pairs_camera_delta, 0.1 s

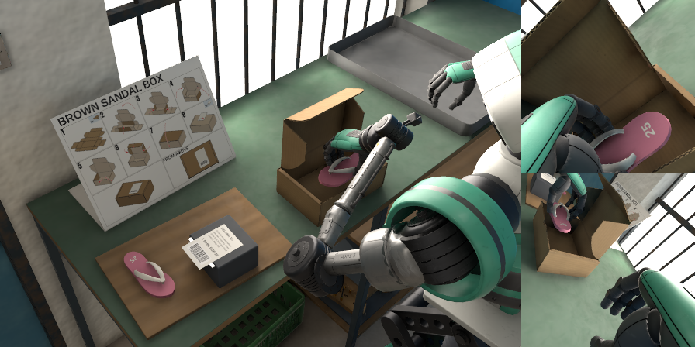R 489 -187 1476, -27 70 66, -96 -17 -20, 35, tips 15 22 124, 21 72 125, 4 72 126, -13 72 122, -27 75 109. L 212 -24 1364, -8 68 73, 62 61 -50, 44, tips 15 -13 124, 21 -70 125, 4 -74 126, -12 -76 121, -27 -67 110. Base. Camera 1867, 1 -73 -69

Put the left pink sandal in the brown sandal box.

R: position x=+0 y=+0 z=-1 thumb thumb_x=+0 thumb_y=-1 thumb_z=+0 middle middle_x=+0 middle_y=+0 middle_z=+0 ring ring_x=+0 ring_y=+0 ring_z=+0 little little_x=+0 little_y=+0 little_z=+0 | L: position x=+2 y=-7 z=+11 rotation rx=+0.5 ry=-0.2 rz=-0.1 grip=-15 thumb thumb_x=+1 thumb_y=-18 thumb_z=-3 index index_x=+0 index_y=+11 index_z=-3 middle middle_x=+0 middle_y=+7 middle_z=-2 ring ring_x=+0 ring_y=+0 ring_z=+0 little little_x=+0 little_y=+0 little_z=+0 | base forward=+0 left=+0 turn_left=+0.0
